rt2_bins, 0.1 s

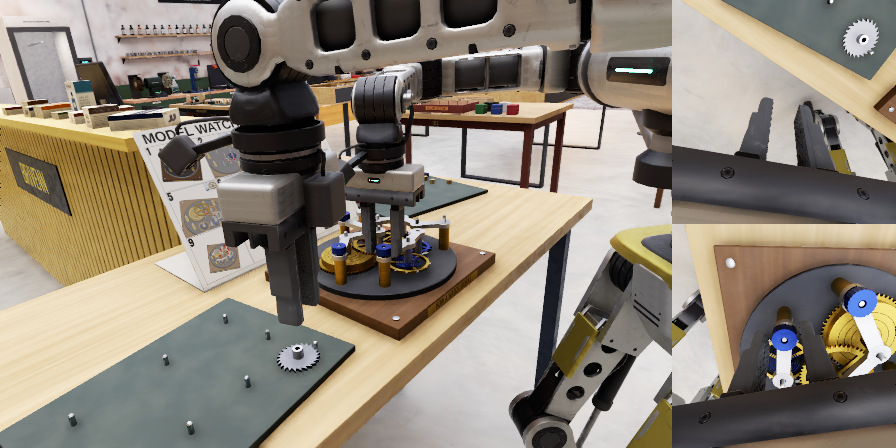R 446 4 96, 0 0 -100, 87 -49 0, 30. L 548 265 167, 0 0 -100, -40 -92 0, 22. Base. Camera 506 600 363, 1 -93 -36, -100 1 -7

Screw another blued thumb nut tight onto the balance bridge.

0 128 128 128 128 128 129 255 128 128 128 128 128 128 204 128 128 128
